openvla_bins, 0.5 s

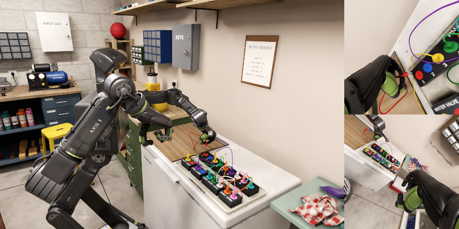R -47 94 678, 0 94 34, 87 -17 46, 12, tips 17 28 106, 18 66 108, 7 43 74, -10 40 66, -21 39 60. L 190 168 1254, -22 79 57, -89 8 -45, 1, tips 18 -34 106, 19 -56 108, 7 -45 63, -10 -42 56, -22 -41 51. Base. Camera 686, 0 -94 -34

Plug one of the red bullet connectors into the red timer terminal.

128 128 128 128 128 128 31 128 128 128 128 128 128 128 128 128 128 128 128 128 128 128 133 124 130 171 184 145 0 128 128 128 128 128 128 128 128 128 128 128 128 128 128 128 128 128 128
